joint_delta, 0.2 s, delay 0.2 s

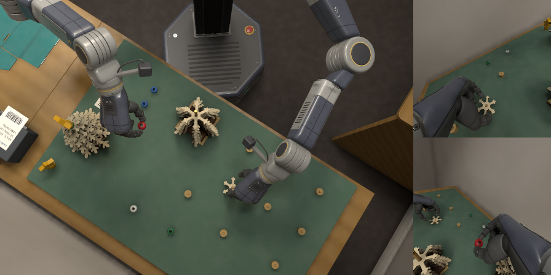R joints 69 96 -64 109 80 -76 62, 498 -236 256, 12 30 -95, 97 -23 5, 9, tips 16 28 125, 16 60 126, 7 44 68, -10 41 61, -22 40 55. L joints 16 79 -77 50 92 -55 -7, 658 6 79, -12 -22 -97, -79 62 -4, 25, tips 15 -19 125, 15 -75 126, 6 -44 74, -9 -41 66, -21 -39 60. Torso joints 513. Base. Camera 651 -78 1173, -12 1 -99, 7 100 0

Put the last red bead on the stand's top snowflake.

R398535511586465435687491t500506499i501495499m500500500r500500500l500500500 L491499502480503501486500t500501500i500500500m500500500r499500500l500500499 B500500500
